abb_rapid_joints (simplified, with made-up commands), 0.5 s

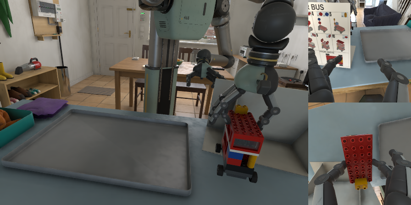R joints 100 22 -127 51 -69 28 -101, 680 -310 200, -1 -1 -100, -74 -67 2, 57, tips 0 -39 145, 23 78 145, 0 36 147, -23 78 145. L joints 7 29 -81 131 36 -43 87, 346 -111 182, 62 -65 -44, -74 -66 -7, 90, tips 0 55 145, 23 -102 129, 0 -52 147, -23 -102 129. Torso joints 788. Base. Camera 896 -741 410, -76 52 -38, 54 84 6
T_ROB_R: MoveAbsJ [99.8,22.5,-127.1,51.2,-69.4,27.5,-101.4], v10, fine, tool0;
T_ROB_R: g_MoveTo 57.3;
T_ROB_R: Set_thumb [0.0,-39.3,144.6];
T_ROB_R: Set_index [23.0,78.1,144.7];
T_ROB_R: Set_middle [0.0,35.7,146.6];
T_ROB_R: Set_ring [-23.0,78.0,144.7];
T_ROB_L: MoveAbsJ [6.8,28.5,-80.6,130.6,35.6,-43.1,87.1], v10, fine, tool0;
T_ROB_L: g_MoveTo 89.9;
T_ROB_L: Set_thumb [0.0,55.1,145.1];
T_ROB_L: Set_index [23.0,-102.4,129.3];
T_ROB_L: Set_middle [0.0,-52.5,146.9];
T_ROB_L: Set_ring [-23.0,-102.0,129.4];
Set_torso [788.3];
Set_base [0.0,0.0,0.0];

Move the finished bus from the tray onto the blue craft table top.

T_ROB_R: MoveAbsJ [100.0,22.6,-127.0,51.5,-69.5,27.4,-101.3], v30, fine, tool0;
T_ROB_R: g_MoveTo 42.5;
T_ROB_R: Set_thumb [0.0,-20.5,141.3];
T_ROB_R: Set_index [23.0,78.1,144.6];
T_ROB_R: Set_middle [0.0,6.7,138.6];
T_ROB_R: Set_ring [-23.0,77.8,144.8];
T_ROB_L: MoveAbsJ [6.7,28.5,-80.6,130.7,35.8,-43.0,86.9], v30, fine, tool0;
T_ROB_L: g_MoveTo 90.0;
T_ROB_L: Set_thumb [0.0,54.7,145.1];
T_ROB_L: Set_index [23.0,-101.9,129.4];
T_ROB_L: Set_middle [0.0,-52.2,146.9];
T_ROB_L: Set_ring [-23.0,-101.7,129.7];
Set_base [9.2,11.3,0.0];
